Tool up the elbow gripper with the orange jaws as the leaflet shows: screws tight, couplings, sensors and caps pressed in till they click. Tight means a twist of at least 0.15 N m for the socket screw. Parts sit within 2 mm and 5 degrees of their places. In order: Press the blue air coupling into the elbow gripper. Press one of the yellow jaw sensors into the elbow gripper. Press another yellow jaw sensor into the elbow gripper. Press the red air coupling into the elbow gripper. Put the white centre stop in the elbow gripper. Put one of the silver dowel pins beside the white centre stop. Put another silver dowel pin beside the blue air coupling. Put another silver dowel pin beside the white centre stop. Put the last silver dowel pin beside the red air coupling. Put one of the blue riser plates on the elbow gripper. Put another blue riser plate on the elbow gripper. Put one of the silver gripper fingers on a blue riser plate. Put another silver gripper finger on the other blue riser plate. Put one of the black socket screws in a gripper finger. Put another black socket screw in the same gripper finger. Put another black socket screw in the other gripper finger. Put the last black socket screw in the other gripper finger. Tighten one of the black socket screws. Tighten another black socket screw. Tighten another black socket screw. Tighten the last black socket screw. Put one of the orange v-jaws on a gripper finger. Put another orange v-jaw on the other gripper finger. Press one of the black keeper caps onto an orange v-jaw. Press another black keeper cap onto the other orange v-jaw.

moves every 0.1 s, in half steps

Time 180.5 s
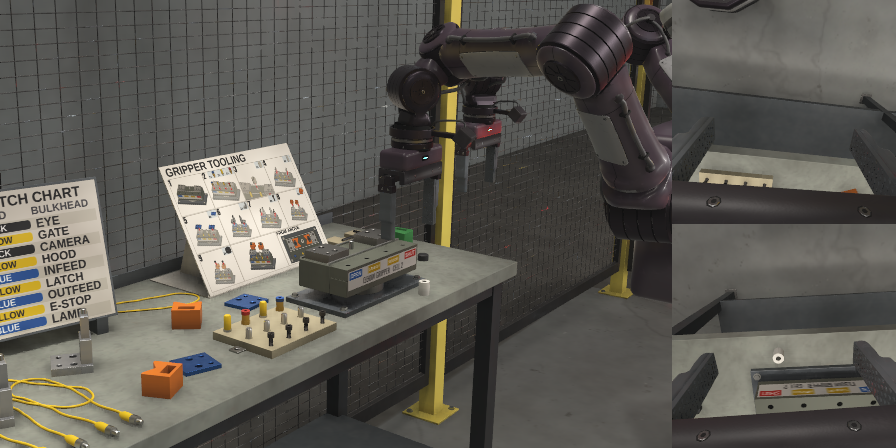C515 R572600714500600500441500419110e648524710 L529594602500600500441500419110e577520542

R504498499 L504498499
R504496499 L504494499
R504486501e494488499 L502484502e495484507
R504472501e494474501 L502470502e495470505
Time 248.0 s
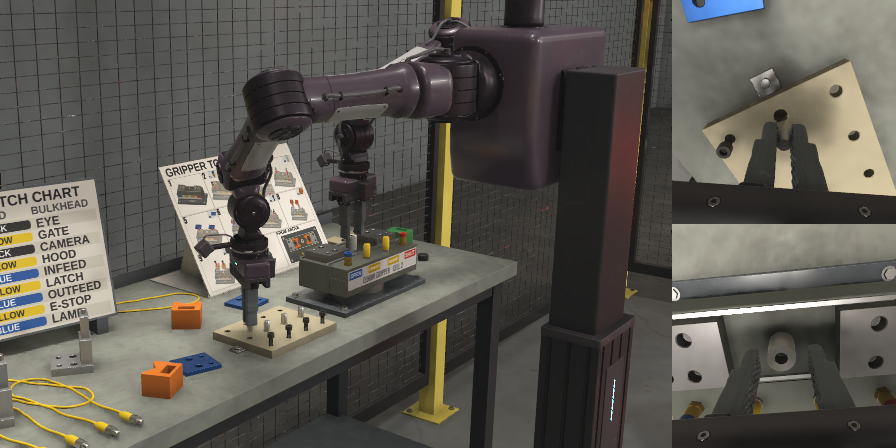C515 R511633743500600501563500578038e567532780 L462653662500600500465500594010e480544601

R520454555498514500500 L536438572500522500500
R530464584500522500500 L544446591498530500500
R533472599500532500500 L549454598498534500500
R534478605498538500500 L549458598500536500500
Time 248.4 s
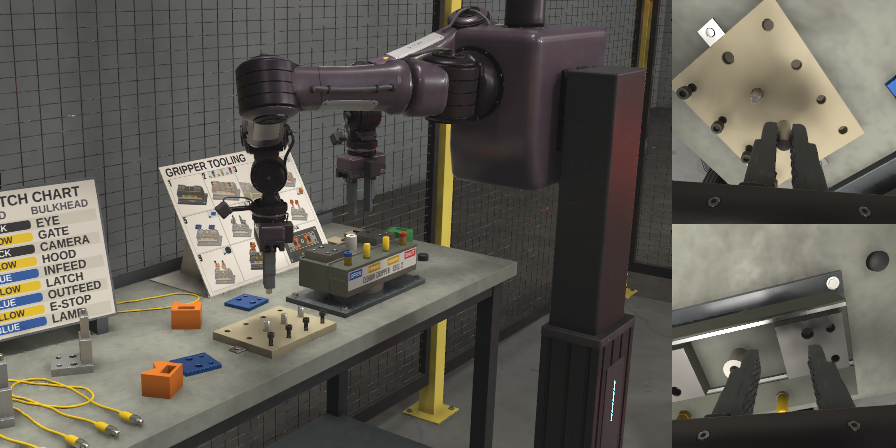C515 R516625759500600500575500566038e579527787 L471641680500600500486500599010e474540614

R536484605500540500500 L548464594500536498500e480484590
R538488602502540500500e552496522 L548468592500538500500e484480599
R536490603500540498500 L547468596500538500500e493480606
R534490603500540500500 L549470598502536500500
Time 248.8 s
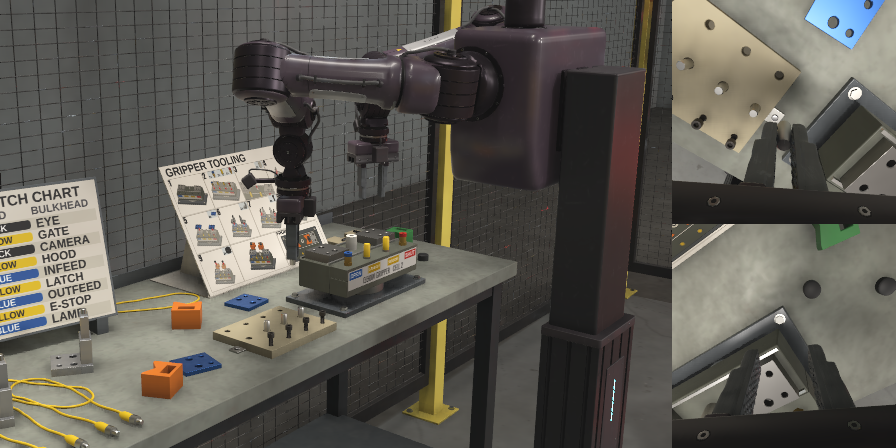C515 R523622783500600500592500540038e592526793 L481634702500600500515500599010e471536635

R536498603500536500500 L549476596500532500500
R533498597500532500500e524500509 L546478593500528500500e515474601
R530504584502524500500 L539488578502520500500e521476590
R522510567502516500500 L529496561502514500500e521490571
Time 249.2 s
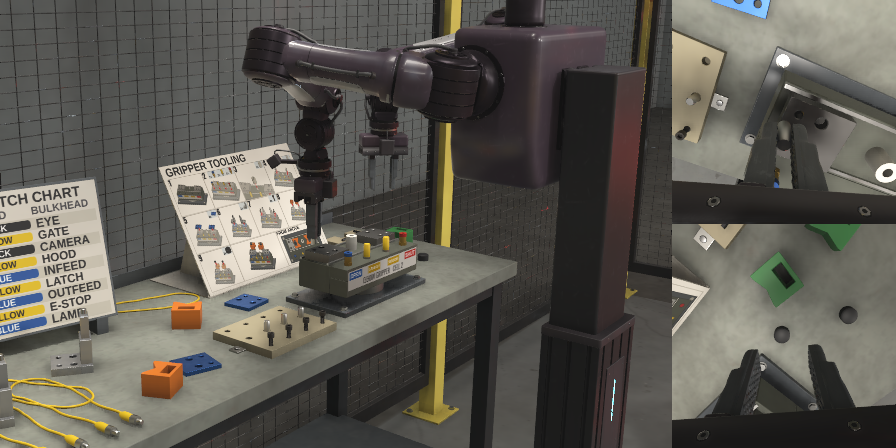C515 R530622805500600499599500517038e600527796 L491630722500600500536500593010e475531656

R515516542502510500500 L521508541502508500500
R509516523 L513512524502504500500
R504510507 L506508507
R500502498500500500500
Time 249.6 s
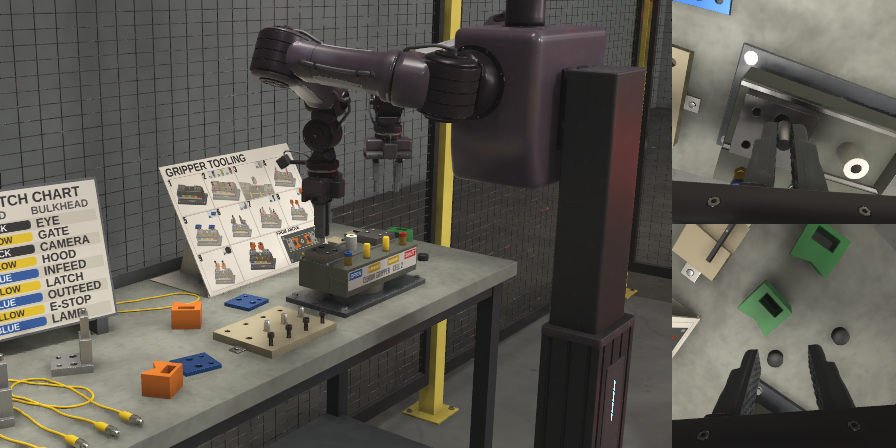C515 R532626812500600500599500512038e601529796 L494632729500600500539500592010e477533663

R501498496
hold
hold
hold
R499498496
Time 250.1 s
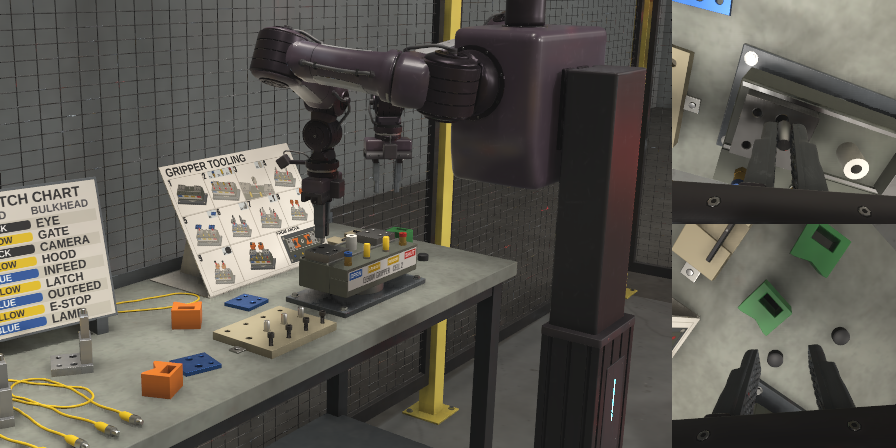C515 R533626812500600500599500512038e601529796 L494632729500600500539500592010e477533663

R496496493 L499500494
hold
hold
hold
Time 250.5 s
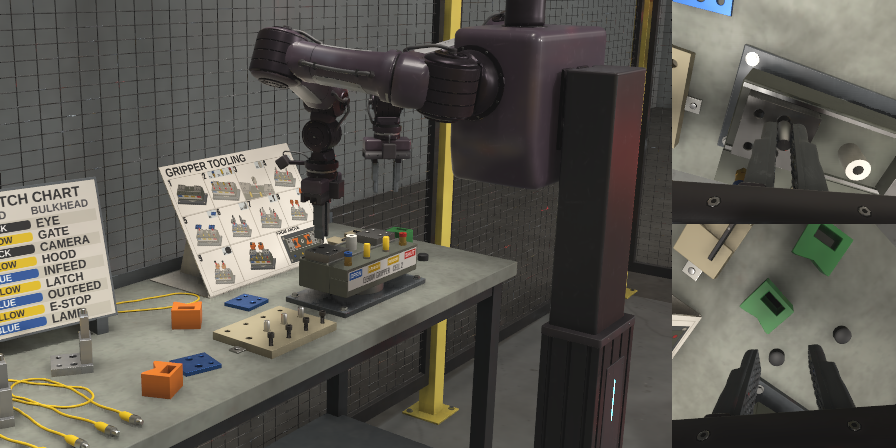C515 R532625811500600500599500512038e600529796 L494632729500600500539500592010e477533662

hold
L502500498
L500504498
L500508498
L502510498
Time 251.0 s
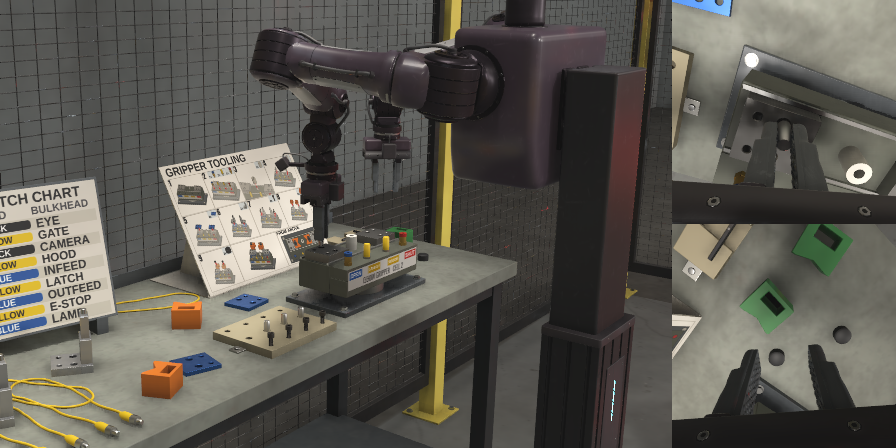C515 R532625811500600500599500512038e600529796 L494633729500600500539500592010e477533663

L501510496
L501508496
L502508498
L500510498
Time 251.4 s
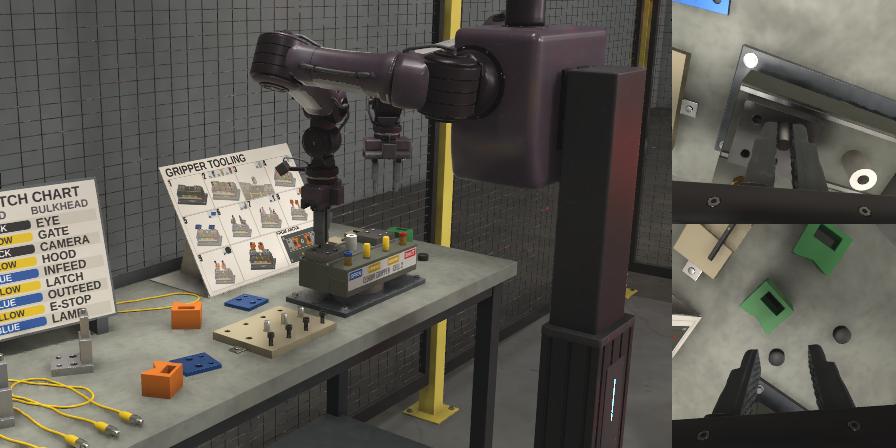C515 R532625811500600500599500512038e600529796 L494636729500600500539500592010e477535663

L500508498
L500508498
L500506498
hold
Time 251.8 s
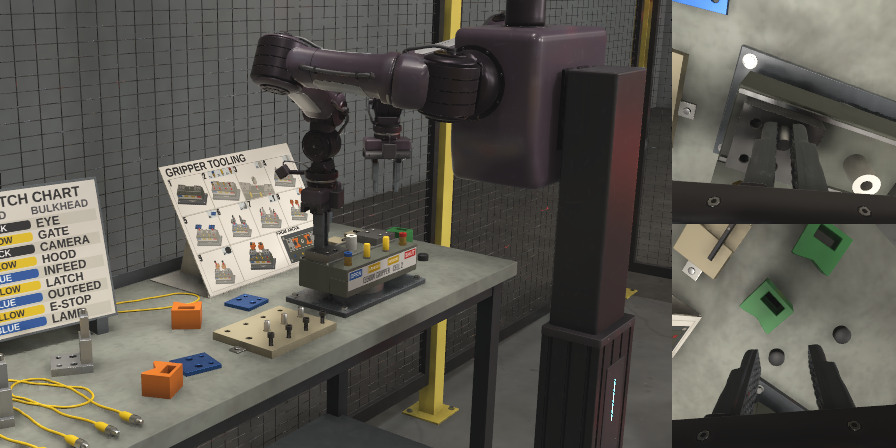C515 R532625811500600500599500512038e600529796 L494637729500600500539500592010e477536664

L500502498
hold
hold
L500500498
hold
hold
R502498498
L500500498500500500515
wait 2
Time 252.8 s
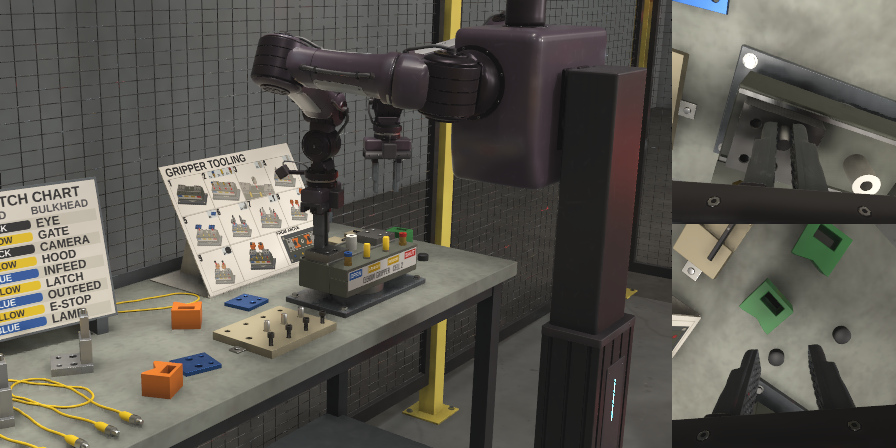C515 R532625811500600500599500512038e600529796 L494637729501600500539500592011e477536664

hold
hold
hold
L501492496
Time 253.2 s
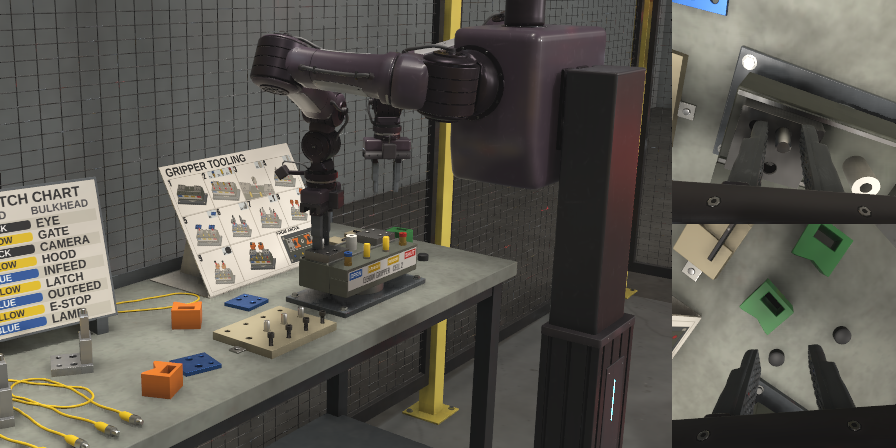C515 R532626811500600500599500512038e600529796 L494637729501600500539500592025e477536664

L501478496
L501466494500500502503
L495462485500498502500
L489468468500496500500
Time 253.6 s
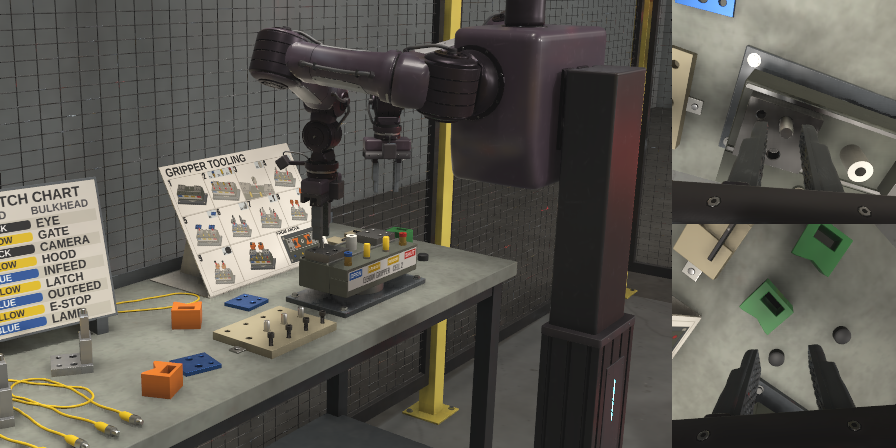C515 R532626811500600500599500512038e600529796 L493631728500600500539500592025e476532661

L478482443500490498500
L470496423500484498500
L462506406500478500500
L460512396500474502500e489502406
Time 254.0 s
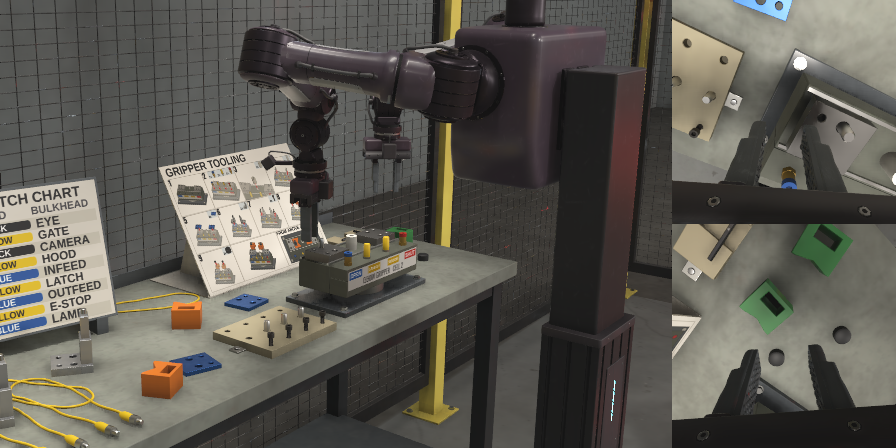C515 R532626811500600500599500512038e600529796 L487629712500600500528500596028e472532645

L459516394500472500500
L460520398500472500500
L460526398498472500500
L463530400498472500500
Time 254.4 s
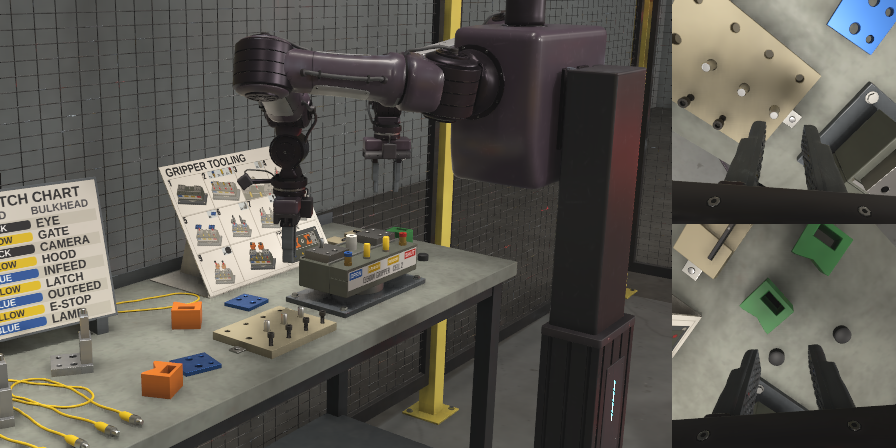C515 R532625811500600500599500512038e600529796 L477634689500600500506500600028e473534622

L464536407500474500500
L469542419500478500500
L477544439498484500500
L486544460498490500500
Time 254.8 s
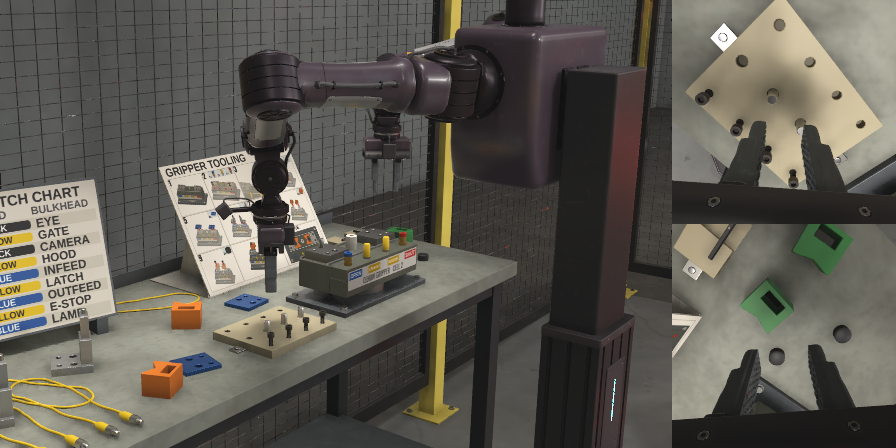C515 R532625811500600500599500512038e600529796 L471642673500600500491500600028e477539607

L492538479
L498526490500498502500
L501512496
hold
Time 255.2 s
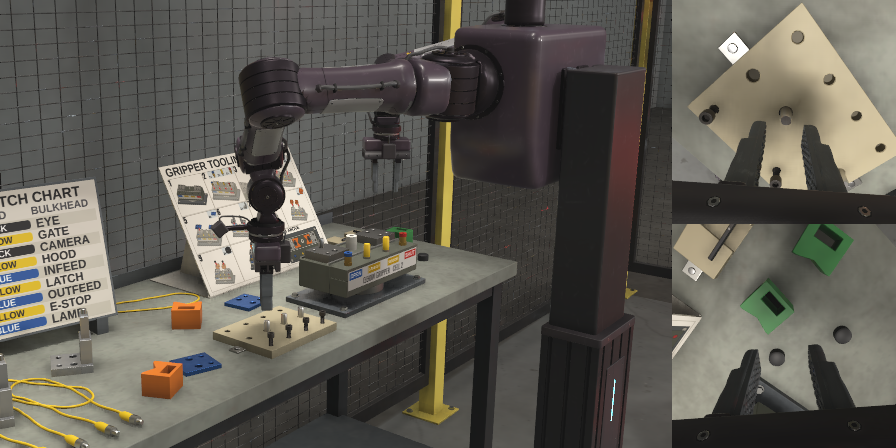C515 R532626811500600500599500512038e600529796 L469650669500600499487501599028e477541606

hold
hold
hold
hold
L502498502
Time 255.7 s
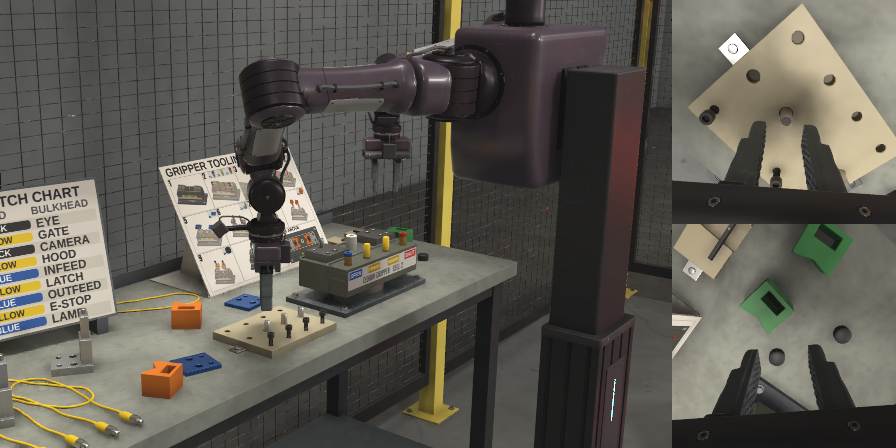C515 R532625811500600500599500512038e600529796 L469650669500600499487501599028e477541606

L504498501
hold
hold
L502514500
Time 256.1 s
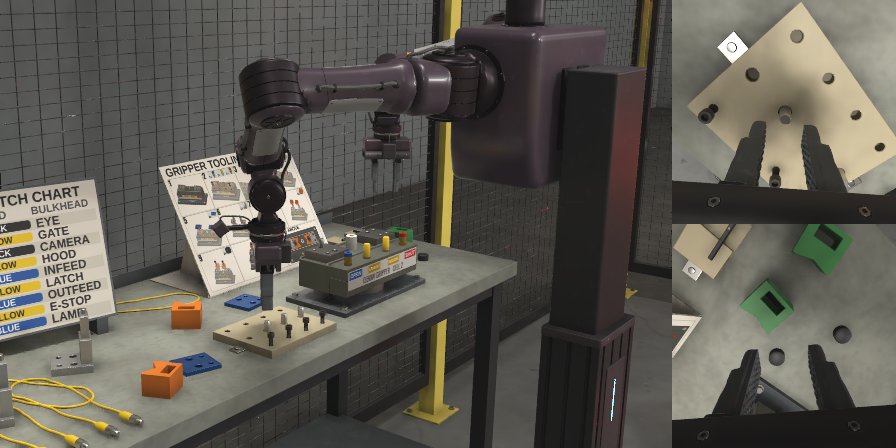C515 R532625811500600500599500512038e600529796 L469650669500600499487500599028e477541606

L502530500
L502538500502500500500
L502538502
L502532500
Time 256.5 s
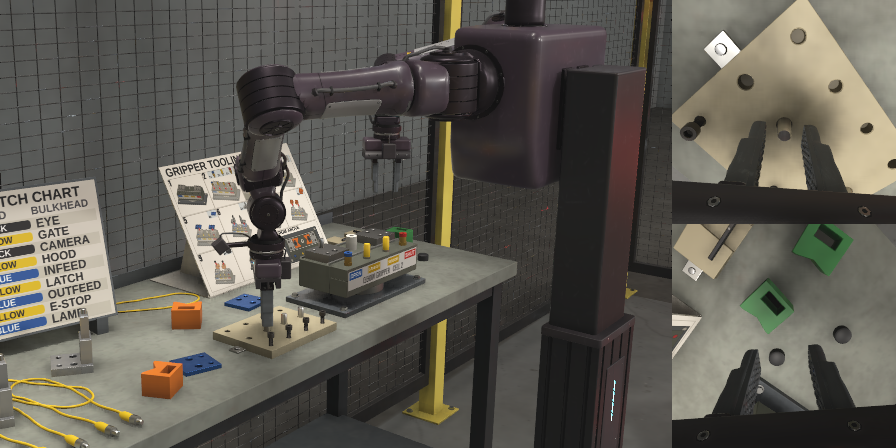C515 R532625811500600500599500512038e600529796 L469659669500600500487500599028e476545609

L502522500500502500500
L502510500
L502502500
hold
L502498498500500500471
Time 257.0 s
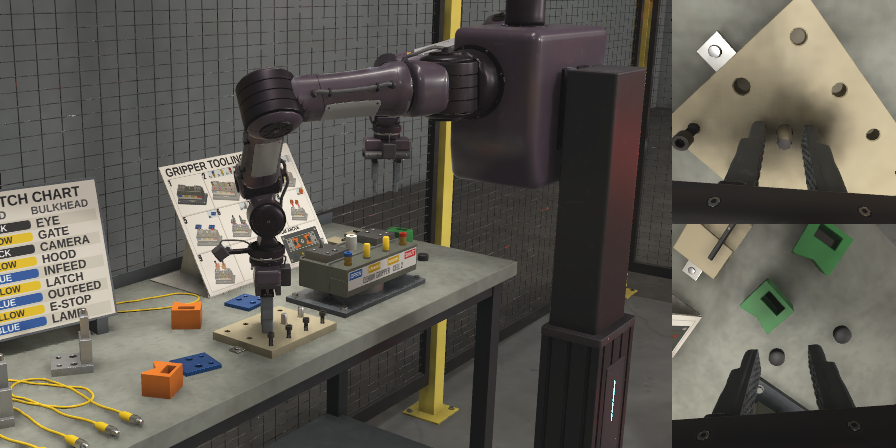C515 R532625811500600500599500512038e600529796 L469661669500600500488500599028e476546610

hold
hold
hold
hold
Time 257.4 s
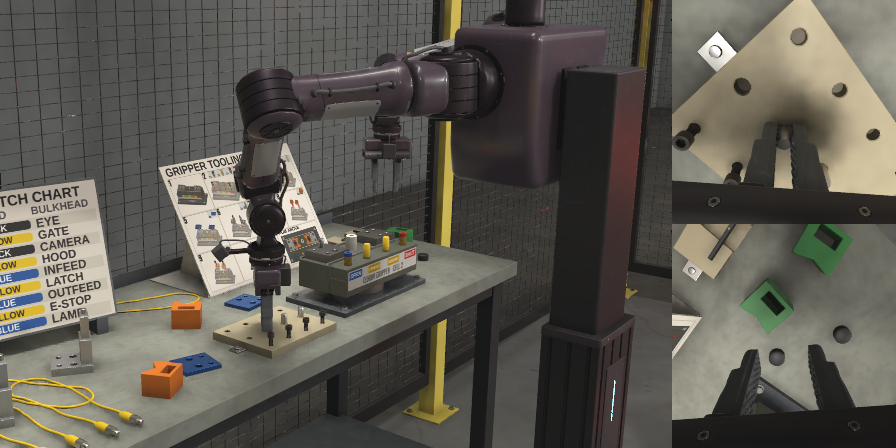C515 R532625811500600500599500512038e600529796 L469661669500600500488500599010e476546610

hold
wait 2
L502482500
L502462502
L508442511500506500500
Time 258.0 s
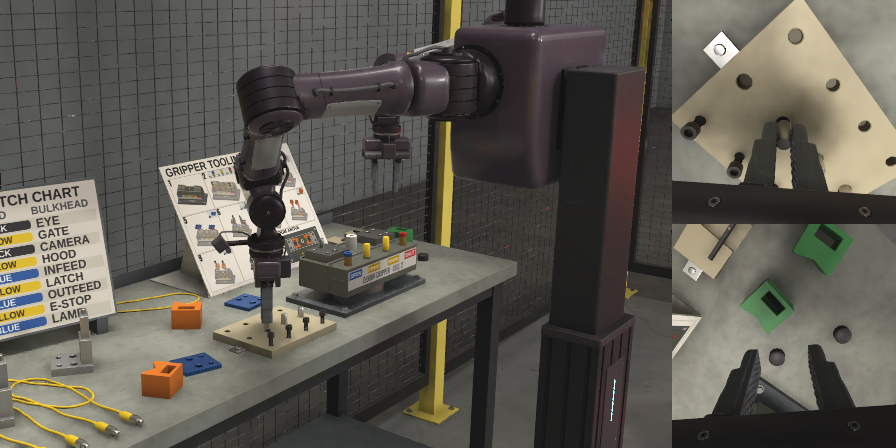C515 R532625811500600500599500512038e600529796 L469655670500600500489500599010e476544609

L517430523500514500500
L529430543500524500500
L540434563500530500500
L544444575500534500500
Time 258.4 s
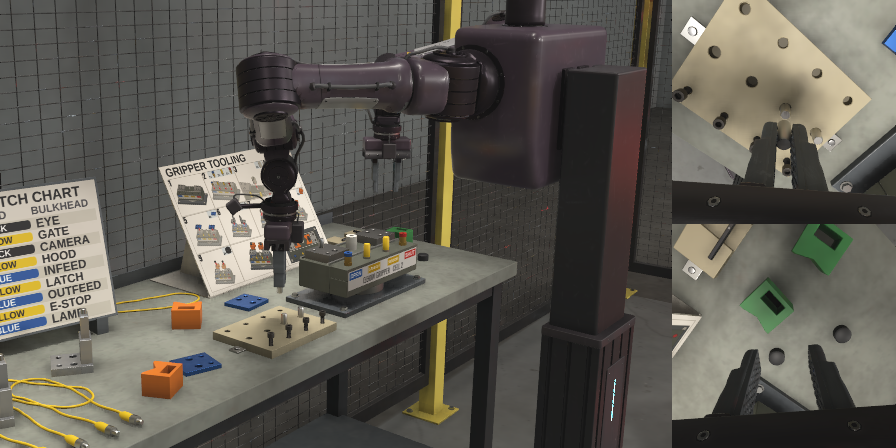C515 R532625811500600500599500512038e600529796 L476640681500600501508499600010e475540612

L549456578500538500500
L551464579500538500500e484478591
L550468582500538500500
L550472582500538500500
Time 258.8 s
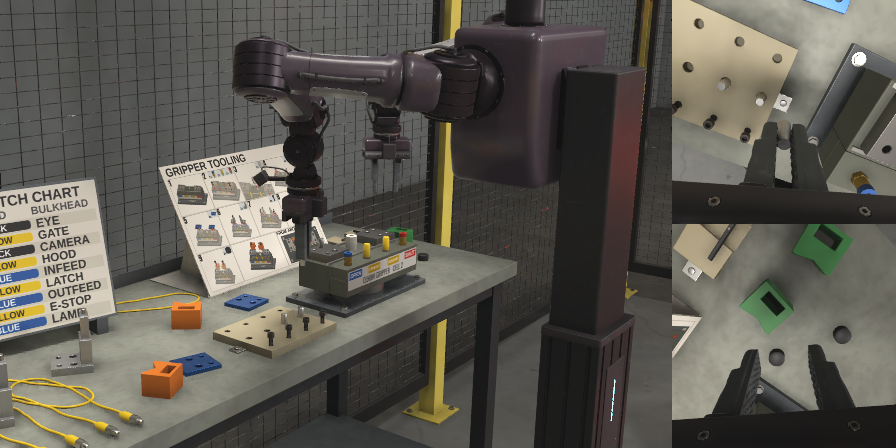C515 R532626811500600500599500512038e600529796 L486633699500600500537500593010e472535630

L552476581500536500500
L551480577500532500500
L546484574502526500500
L540492563502520500500e516496574
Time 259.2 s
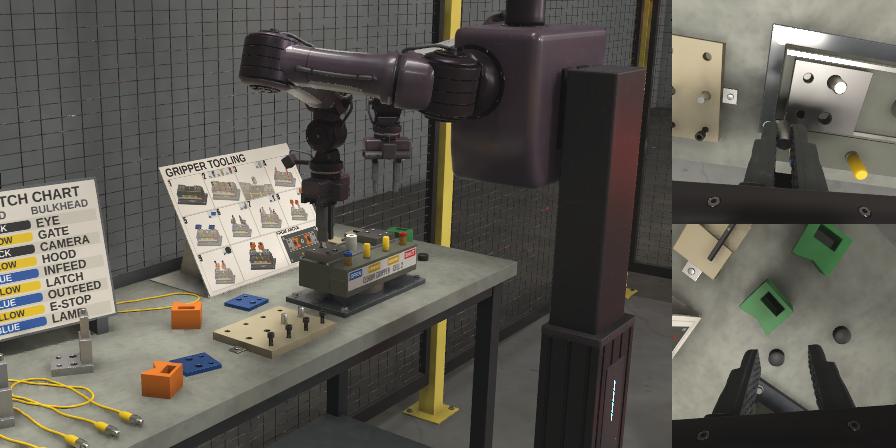C515 R532626811500600500599500512038e600529796 L497629716500600500557500582010e473534650

L531500549502514500500e517488562
L521508530500508500500e517488550
L512514516500504500500e510492531
L508510507
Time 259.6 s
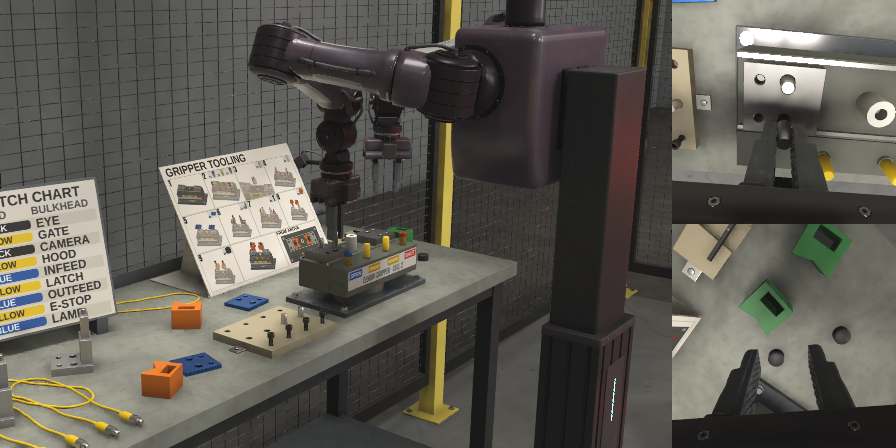C515 R532626811500600500599500512038e600529796 L501632723500600499562500579010e476531660

L502502500
hold
hold
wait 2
L499500494
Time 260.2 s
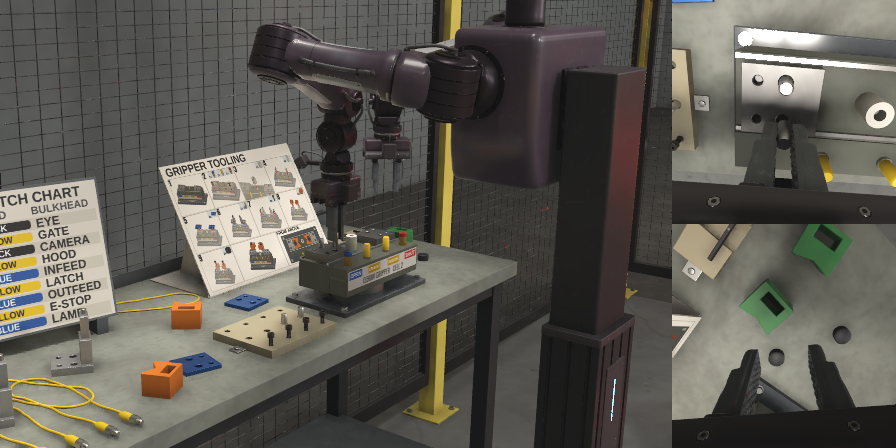C515 R532625811500600500599500512038e600529796 L501632723500600500562500579010e476531661

hold
hold
L501498496
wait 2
L500500498
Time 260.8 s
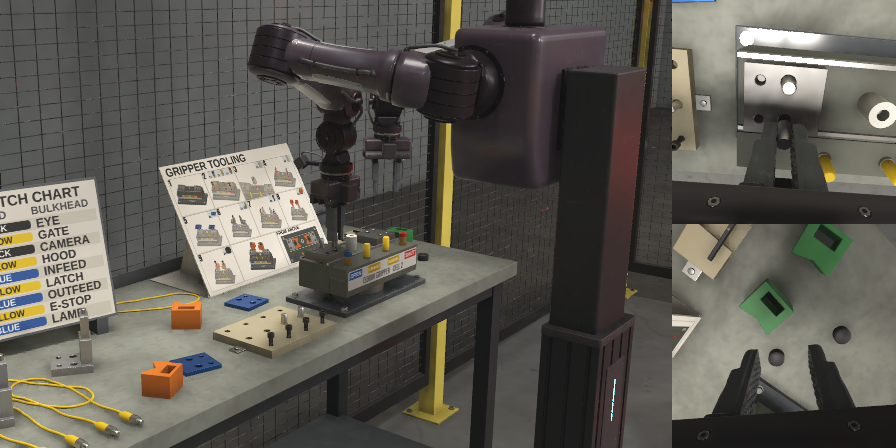C515 R532626811500600500599500512038e600529796 L501632723500600500562500579010e476531660

L500504498
L502508498
L502510498
L502510498
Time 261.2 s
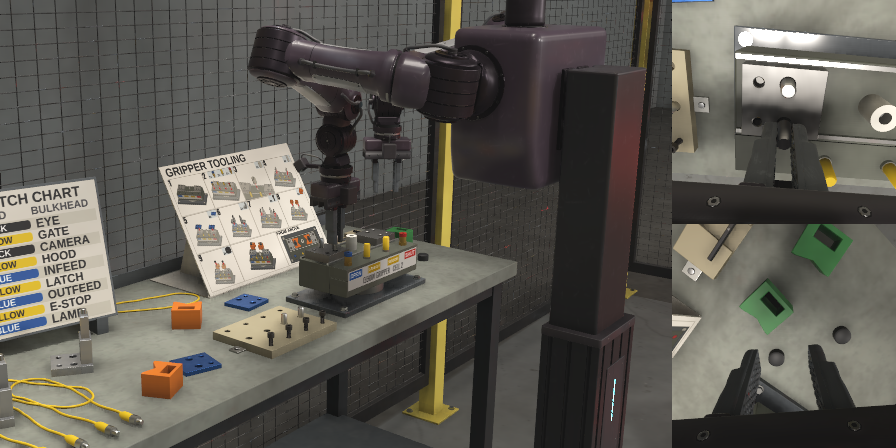C515 R532626811500600500599500512038e600529796 L501633723500600500562500579010e476532661

L500508498
L500508498
L502510498
L502508498
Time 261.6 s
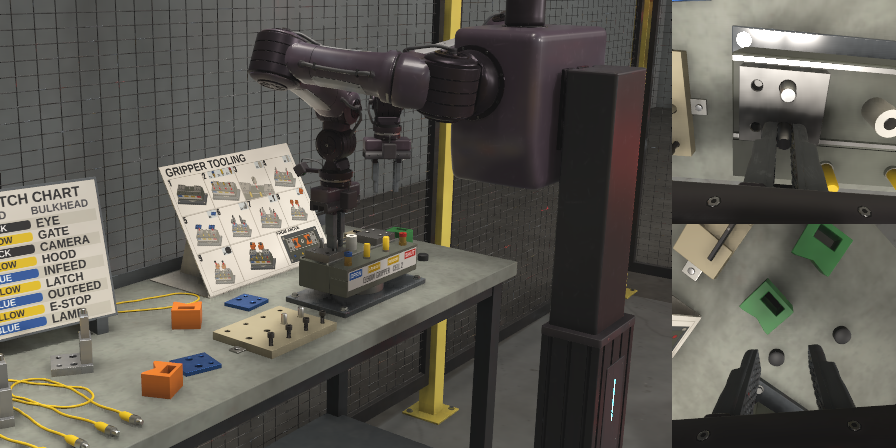C515 R532626811500600500599500512038e600529796 L501636723500600500562500579010e476534662

L502508498
L502506498
L499504496
hold
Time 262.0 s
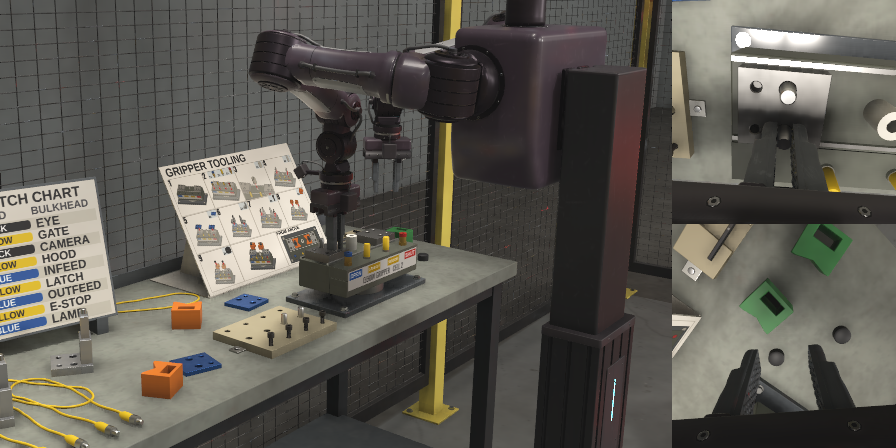C515 R532625811500600500599500512038e600529796 L501637723500600500562500579010e476534662

hold
L500500498
hold
hold
hold
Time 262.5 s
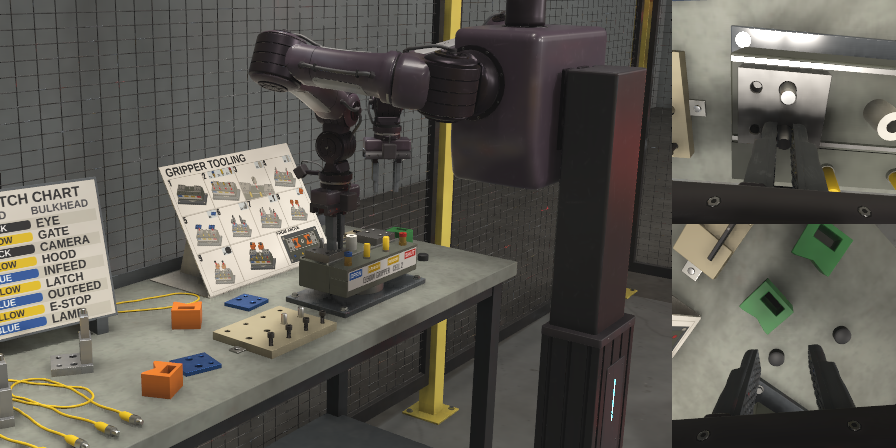C515 R532626811500600500599500512038e600529796 L501637723500600500562500579010e476534662

L502498498
hold
hold
hold
L502498498500500500515
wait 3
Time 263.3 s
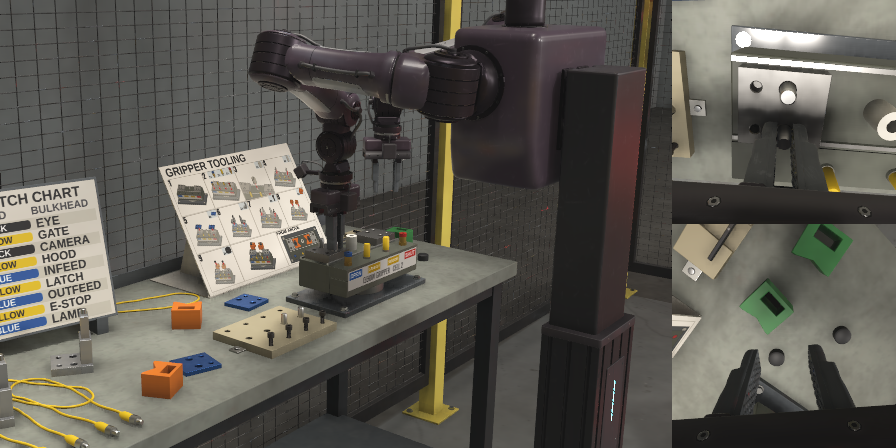C515 R532625811500600500599500512038e600529796 L501637723500600499562500579010e476534662

hold
hold
L499496496
L499482496
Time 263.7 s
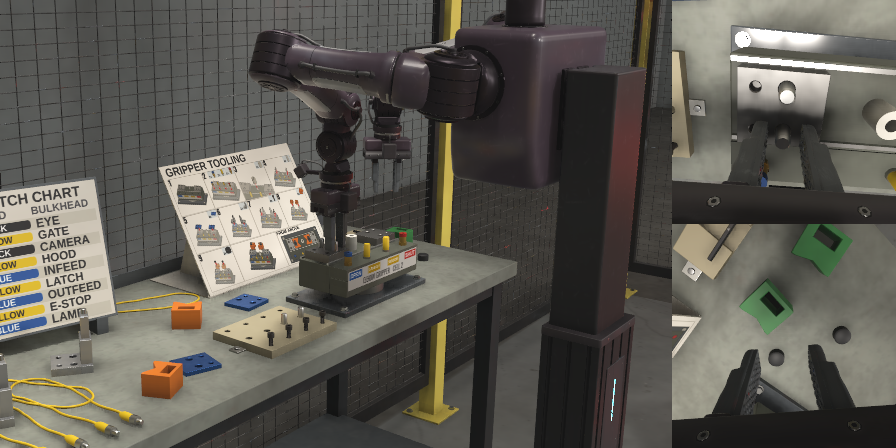C515 R532626811500600500599500512038e600529796 L501636723500600499562500579025e476534662

L499468494
L495464485502498500500
L488468472502494500503
L475482450500488500500
